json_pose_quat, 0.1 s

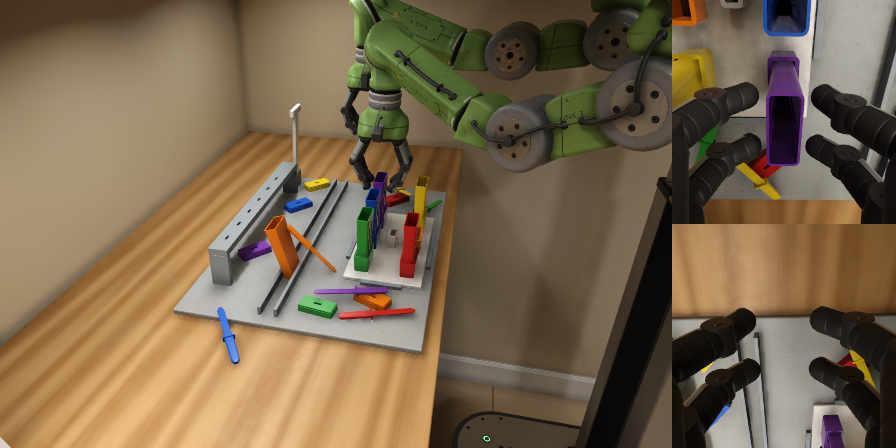R 508 -304 139, 0 0 -100, -100 0 0, 32, tips 18 -24 147, 18 24 146, -18 24 147, -18 -24 147. L 439 -82 110, 1 0 -100, 100 -1 1, 31, tips 18 24 147, 18 -23 147, -18 -23 146, -18 23 147. Base. Camera 297 865 549, 21 -85 -49, -97 -24 0
{"right": {"position": [0.508, -0.304, 0.139], "rotation": [0.000, -0.707, 0.707, 0.001], "gripper": 0.032, "thumb": [0.018, -0.024, 0.147], "index": [0.018, 0.024, 0.146], "middle": [-0.018, 0.024, 0.147], "ring": [-0.018, -0.024, 0.147]}, "left": {"position": [0.439, -0.082, 0.110], "rotation": [0.004, 0.710, 0.704, 0.004], "gripper": 0.031, "thumb": [0.018, 0.024, 0.147], "index": [0.018, -0.023, 0.147], "middle": [-0.018, -0.023, 0.146], "ring": [-0.018, 0.023, 0.147]}, "base": [0.000, 0.000, 0.000]}

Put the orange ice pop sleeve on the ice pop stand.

{"right": {"gripper": 0.033, "index": [0.018, 0.024, 0.147]}, "left": {"position": [0.440, -0.081, 0.114], "rotation": [0.003, 0.715, 0.699, 0.004], "gripper": 0.032, "thumb": [0.018, 0.025, 0.147], "index": [0.018, -0.025, 0.147], "middle": [-0.018, -0.024, 0.146], "ring": [-0.018, 0.024, 0.146]}}
